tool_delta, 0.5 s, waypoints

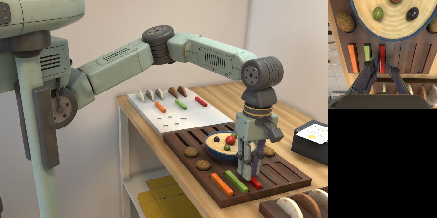R 221 465 756, 0 100 0, 93 0 37, 21. Base. Camera 517, 1 38 93, 100 -2 0

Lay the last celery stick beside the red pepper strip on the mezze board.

R563504450500500500503 B499500500
